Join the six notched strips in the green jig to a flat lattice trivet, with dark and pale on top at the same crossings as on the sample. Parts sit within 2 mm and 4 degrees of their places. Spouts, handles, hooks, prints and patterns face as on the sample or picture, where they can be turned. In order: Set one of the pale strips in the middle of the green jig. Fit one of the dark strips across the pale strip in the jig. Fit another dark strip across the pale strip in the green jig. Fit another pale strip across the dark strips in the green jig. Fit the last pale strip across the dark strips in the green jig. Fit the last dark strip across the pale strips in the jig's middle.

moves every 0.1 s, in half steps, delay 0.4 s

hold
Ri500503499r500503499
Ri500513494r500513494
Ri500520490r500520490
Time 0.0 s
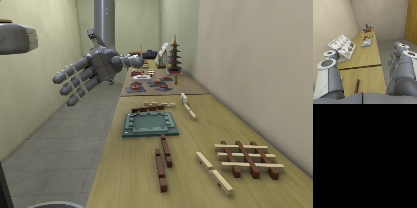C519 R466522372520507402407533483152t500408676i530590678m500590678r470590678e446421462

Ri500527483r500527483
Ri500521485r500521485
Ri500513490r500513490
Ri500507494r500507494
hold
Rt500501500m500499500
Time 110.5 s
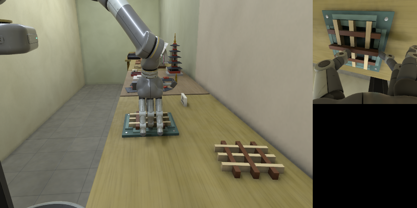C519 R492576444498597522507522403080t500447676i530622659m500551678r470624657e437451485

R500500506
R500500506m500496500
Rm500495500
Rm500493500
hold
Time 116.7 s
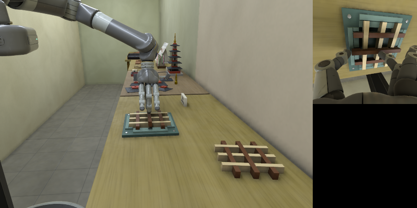C519 R490578471501597478507478403080t500447676i530622659m500550678r470624657e401469504

Rt500502500
R500500496t500503500
hold
Rt500504500
hold
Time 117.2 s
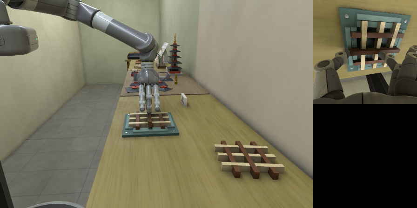C519 R490578469502598478507478403082t500445676i530622659m500550678r470624657e401469504

hold
R502500494t500505500
hold
R501500492t500506500
R499500492
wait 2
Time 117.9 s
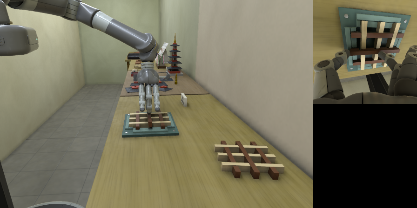C519 R490578469502598478507478403082t500445676i530622659m500550678r470624657e402469504

Rt500505500
Rt500505500
hold
Rt500505500
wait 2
R502500494
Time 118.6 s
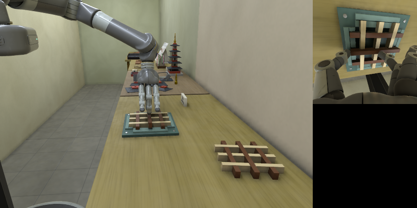C519 R490578469502598478507478403080t500447676i530622659m500550678r470624657e402468503

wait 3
Rt500503499
hold
hold
R500500500
R498498502t500502500
R498492504
R500486504
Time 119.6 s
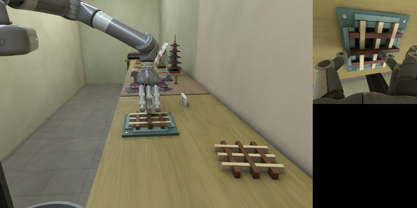C519 R491578468502598478507478403079t500448675i530622659m500550678r470624657e402468503

R500482502
R500480500t500498500
R500478500
R500480500
R500490496506500502500
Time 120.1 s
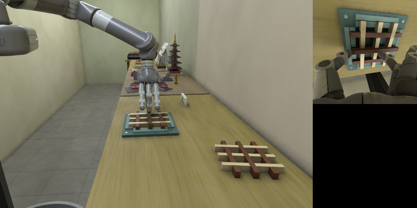C519 R490576469502597478507478403078t500449675i530622659m500550678r470624657e401468504

R503498484514500501500e520482495
R507504453520500501500
R507510427522500502500
R505512437520500503500
R505510464516500501500
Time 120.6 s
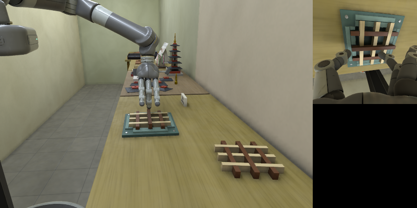C519 R490571468501598481507481402080t500448675i530622659m500550678r470624657e402463504

R501508488
R500502498502500500500
hold
R500500498
hold
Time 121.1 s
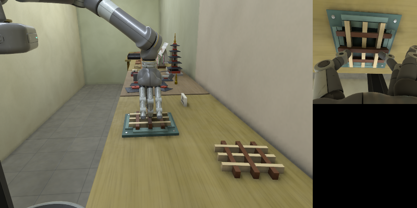C519 R492574455500600498507498400080t500447675i530622659m500551678r470624657e416456498

hold
R500502500
R500508500
R500516500
R500516500
R500514500
R500514500
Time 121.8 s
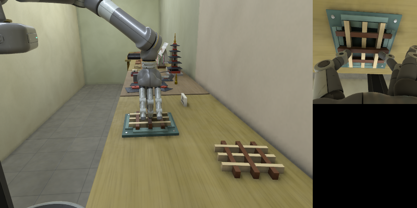C519 R492574455500600499508499400080t500447675i530622659m500551678r470624657e417456498

R500516500
R500516500t500499501
R500516500
R500522500500500500500
R500528500m500501501
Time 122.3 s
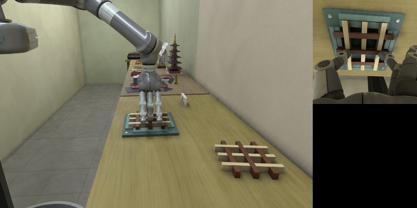C519 R492578455500600499508499400080t500447675i530622659m500551678r470624657e418458497

R500532500
R500536502m500501502
R500538502
Rm500502503
hold
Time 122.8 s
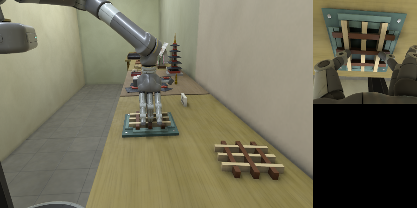C519 R492579455501600500508500400080t500447676i530622659m500550677r470624657e419459497

hold
R502510502t500492501m500511503
R500510502t500490501m500512503
R498492500500500496500m500513502
R494468498501500490500m500513501
R492448499503500482500t500499499m500504499e455464515
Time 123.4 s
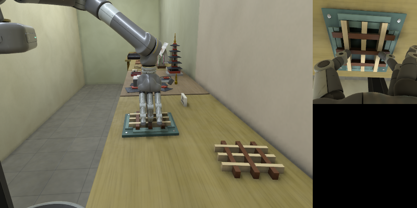C519 R492579455500600500508500400080t500446676i530622659m500550677r470624657e419459497

R488442499502500476500t500501499m500497498e435464521
R484450503504500472500m500495499e427476521
R486458501504500470500t500501500
R486462501502500468500m500498500
R486464501502500468500
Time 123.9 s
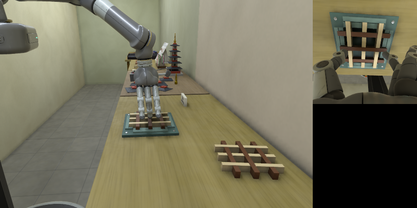C519 R491571455510599500507499400102t500438676i530622659m500563679r470624657e412454499

R486466501502500472500
R490470501502500474500
R492476499502500478500
R492480499501500484500
R496486500501500488500
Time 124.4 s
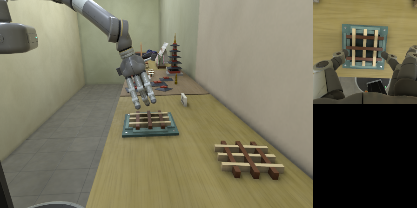C519 R487559456538592503507500400097t500439676i530622659m500559678r470624657e391451505

R498492500501500492500
hold
R498500500500500498500
hold
hold
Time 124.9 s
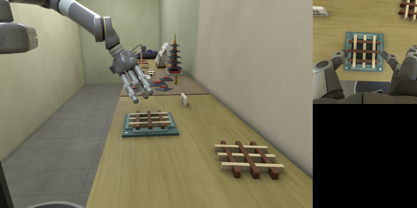C519 R486553456553585504507500400096t500439676i530622659m500559678r470624657e376456506

R500500500
hold
hold
hold
hold
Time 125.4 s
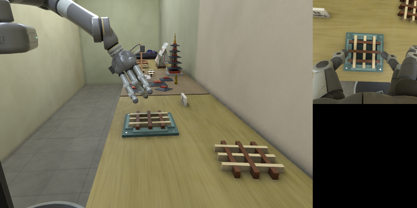C519 R486553456554584504507500400096t500439676i530622659m500559678r470624657e374457506

hold
hold
hold
hold
hold
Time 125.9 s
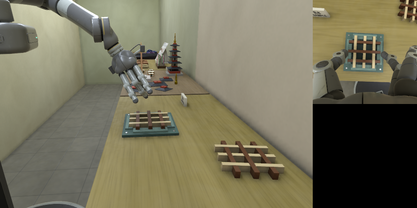C519 R486552456554584504507500400096t500439676i530622659m500559678r470624657e374457506

done
